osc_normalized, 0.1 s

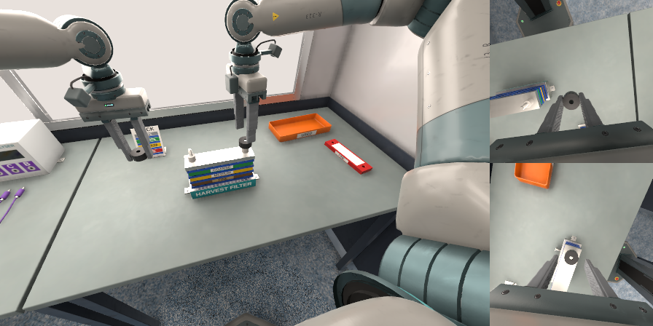R 545 -243 210, 0 0 -100, -100 2 0, 66. L 602 44 187, 0 0 -100, 25 97 0, 38. Base. Head -26 43. Camera 130 -38 520, 65 -32 -69, -44 -90 0

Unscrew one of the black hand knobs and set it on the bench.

[0.000, 0.000, 0.000, 0.000, 0.000, 0.000, -0.03, 0.003, 0.011, -0.102, 0.009, 0.002, -0.321, 0.55, 0.000, 0.000, 0.000, 0.000, 0.000]
